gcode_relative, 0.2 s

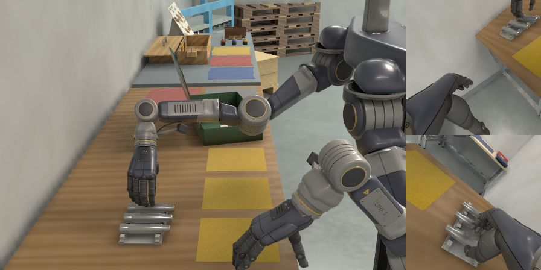R 611 70 899, 0 0 -100, 1 100 0, 36, tips 15 22 125, 21 72 125, 4 72 125, -12 73 122, -28 75 109. L 317 464 988, 0 0 -100, -100 0 0, 96, tips 15 12 123, 21 -106 124, 4 -106 125, -13 -107 122, -28 -104 102. Base. Camera 387 1178 1542, 6 -92 -38, -100 -5 -4

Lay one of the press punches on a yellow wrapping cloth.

T1 G91 G1 X-0.4 Y-0.2 Z-10.0 A0.0 B0.0 C0.0 S35.7
